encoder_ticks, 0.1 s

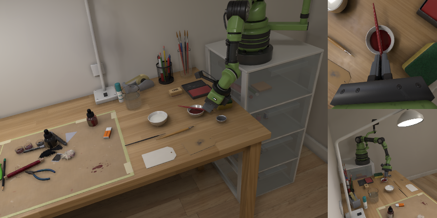R joints 1 86 80 120 -37 165, 328 -94 43, 0 -50 -87, -100 0 0, 3. Camera 1116 193 606, -71 -44 -55, -45 88 -13
2059,3031,2963,3418,1622,3920,3

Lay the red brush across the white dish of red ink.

2059,3031,2963,3418,1622,3919,20
